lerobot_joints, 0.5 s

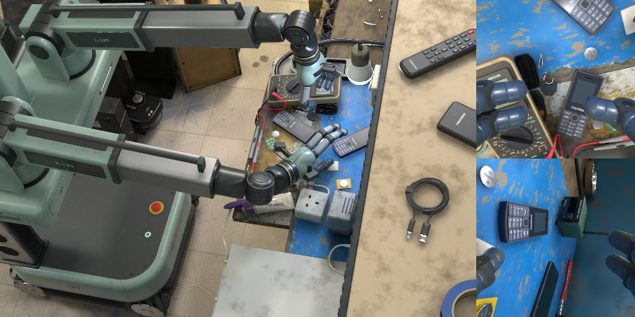R joints 2 85 202 69 -57 -82, 802 -2 76, 54 76 -35, 21 28 94, 89, tips 0 -54 145, 12 52 147, -12 52 147. L joints -5 102 261 1 -94 79, 746 112 113, 13 -2 -99, -28 -96 -2, 43, tips 0 31 130, 12 -30 131, -12 -30 131. Torso joints 464. Camera 995 -985 1614, -23 50 -84, 97 23 -13
{"right_j1.pos": 1.7, "right_j2.pos": 85.1, "right_j3.pos": 201.7, "right_j4.pos": 68.9, "right_j5.pos": -56.7, "right_j6.pos": -81.9, "right_grip.pos": 71, "right_thumb_x.pos": 0.0, "right_thumb_y.pos": -54.0, "right_thumb_z.pos": 145.0, "right_index_x.pos": 11.5, "right_index_y.pos": 52.3, "right_index_z.pos": 146.6, "right_middle_x.pos": -11.5, "right_middle_y.pos": 52.3, "right_middle_z.pos": 146.6, "left_j1.pos": -4.6, "left_j2.pos": 102.0, "left_j3.pos": 260.7, "left_j4.pos": 0.6, "left_j5.pos": -94.4, "left_j6.pos": 78.5, "left_grip.pos": 34, "left_thumb_x.pos": 0.0, "left_thumb_y.pos": 30.7, "left_thumb_z.pos": 129.6, "left_index_x.pos": 11.5, "left_index_y.pos": -29.5, "left_index_z.pos": 130.7, "left_middle_x.pos": -11.5, "left_middle_y.pos": -29.5, "left_middle_z.pos": 130.6, "t1.pos": 464.4}

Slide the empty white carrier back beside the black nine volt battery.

{"right_j1.pos": 1.5, "right_j2.pos": 85.2, "right_j3.pos": 202.0, "right_j4.pos": 67.7, "right_j5.pos": -56.6, "right_j6.pos": -81.2, "right_grip.pos": 71, "right_thumb_x.pos": 0.0, "right_thumb_y.pos": -54.1, "right_thumb_z.pos": 145.0, "right_index_x.pos": 11.5, "right_index_y.pos": 52.8, "right_index_z.pos": 146.6, "right_middle_x.pos": -11.5, "right_middle_y.pos": 52.8, "right_middle_z.pos": 146.6, "left_j1.pos": -4.6, "left_j2.pos": 102.0, "left_j3.pos": 260.8, "left_j4.pos": 0.6, "left_j5.pos": -94.4, "left_j6.pos": 78.5, "left_grip.pos": 34, "left_thumb_x.pos": 0.0, "left_thumb_y.pos": 30.6, "left_thumb_z.pos": 129.7, "left_index_x.pos": 11.5, "left_index_y.pos": -29.1, "left_index_z.pos": 130.6, "left_middle_x.pos": -11.5, "left_middle_y.pos": -29.6, "left_middle_z.pos": 130.5, "t1.pos": 464.4}
